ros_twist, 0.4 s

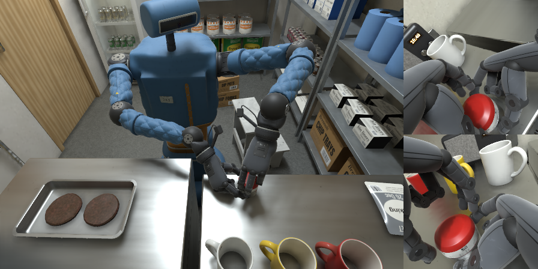R 651 271 22, 3 82 -57, 99 -8 -8, 36, tips 16 11 123, 27 82 125, 6 45 63, -14 43 56. L 652 285 68, 0 0 -100, -93 38 0, 67, tips 17 -4 124, 27 -88 125, 6 -88 124, -13 -40 66. Camera 1008 182 600, -71 -6 -70, -4 100 -5

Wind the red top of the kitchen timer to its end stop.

right_twist: {linear: {x: 0.000, y: 0.000, z: 0.000}, angular: {x: 0.00, y: 0.00, z: 0.00}}
right_gripper: {position: 0.021}
right_thumb: {thumb_x: 0.000, thumb_y: 0.000, thumb_z: 0.000}
right_index: {index_x: 0.000, index_y: 0.000, index_z: 0.000}
right_middle: {middle_x: 0.000, middle_y: 0.000, middle_z: 0.000}
right_ring: {ring_x: 0.000, ring_y: 0.000, ring_z: 0.000}
left_twist: {linear: {x: -0.002, y: 0.001, z: -0.002}, angular: {x: 0.01, y: 0.00, z: 1.44}}
left_gripper: {position: 0.067}
left_thumb: {thumb_x: 0.000, thumb_y: 0.000, thumb_z: 0.000}
left_index: {index_x: 0.000, index_y: 0.000, index_z: 0.000}
left_middle: {middle_x: 0.000, middle_y: 0.000, middle_z: 0.000}
left_ring: {ring_x: 0.000, ring_y: 0.000, ring_z: 0.000}
